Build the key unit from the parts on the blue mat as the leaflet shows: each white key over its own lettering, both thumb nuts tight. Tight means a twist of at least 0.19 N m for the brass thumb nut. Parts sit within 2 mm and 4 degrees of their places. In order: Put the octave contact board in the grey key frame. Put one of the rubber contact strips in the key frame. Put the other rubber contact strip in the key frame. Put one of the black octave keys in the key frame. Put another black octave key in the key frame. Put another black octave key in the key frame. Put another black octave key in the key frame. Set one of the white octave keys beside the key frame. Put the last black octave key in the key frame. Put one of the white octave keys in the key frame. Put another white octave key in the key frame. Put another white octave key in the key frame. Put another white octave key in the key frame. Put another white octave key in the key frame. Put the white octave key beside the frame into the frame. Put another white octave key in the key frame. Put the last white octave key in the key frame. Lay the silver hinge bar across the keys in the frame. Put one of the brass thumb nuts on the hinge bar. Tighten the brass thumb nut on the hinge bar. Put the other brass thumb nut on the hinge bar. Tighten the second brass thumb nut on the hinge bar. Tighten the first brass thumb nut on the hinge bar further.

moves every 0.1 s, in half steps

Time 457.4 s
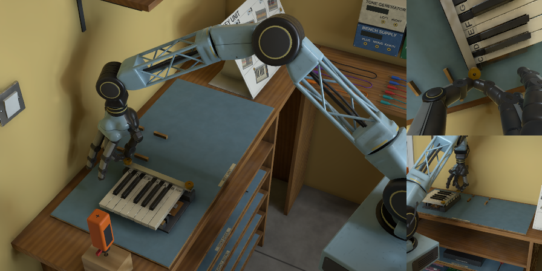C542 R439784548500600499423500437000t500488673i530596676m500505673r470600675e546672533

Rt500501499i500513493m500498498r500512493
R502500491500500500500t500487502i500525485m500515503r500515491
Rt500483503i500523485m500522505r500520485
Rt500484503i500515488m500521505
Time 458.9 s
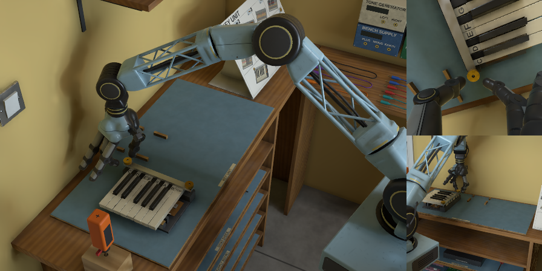C542 R439784547500600499423500437034t500470676i530623659m500528679r470622659e546671532

R505498497500482500500
R508500494500472500500
R511500494500468500500
R511502494500464500500
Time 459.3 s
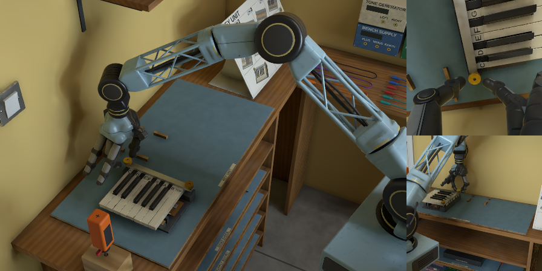C542 R441784546500600500434500425034t500470676i530623658m500528679r470622659e547671533

R510500495499466502500
R507500495500474500500
R505500497500482500500
hold
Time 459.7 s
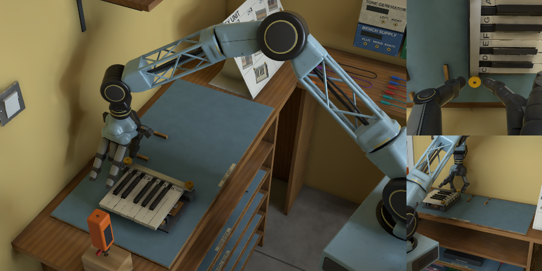C542 R442784545500600499451499413034t500470676i530623658m500528679r470622659e549670535

hold
R500498500
hold
hold
R503500500t500503500m500495499r500503498
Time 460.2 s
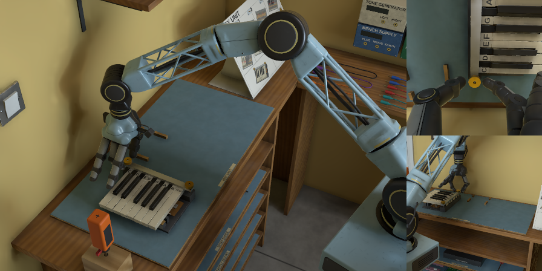C542 R442784545500600499451499413034t500470676i530623658m500528679r470622659e549670535

R506500500t500505500m500494499
Rm500494500
Rt500505500m500495500
Rt500505500m500501500
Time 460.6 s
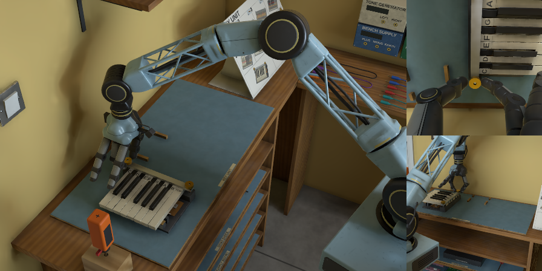C542 R443784544500600499451499413025t500475676i530623658m500523679r470624657e549670535

Rt500505500
Rt500501500m500498499
Rt500507497i500499500m500483495r500497503
Rt500515494i500496503m500471489r500493506
